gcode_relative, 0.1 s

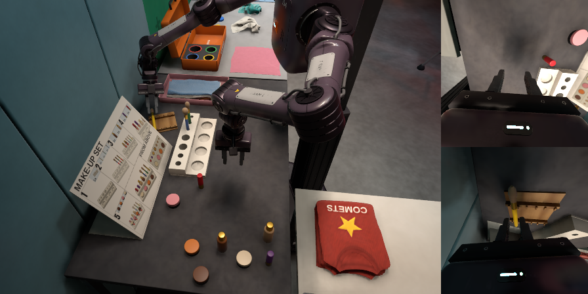R 628 -161 60, 7 59 -81, -98 -12 -17, 22. L 333 265 161, 0 0 -100, 97 -26 0, 44. Base. Camera 442 918 963, -7 -67 -74, -99 14 -3

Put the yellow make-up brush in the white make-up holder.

T1 G91 G1 X0.0 Y1.3 Z-3.1
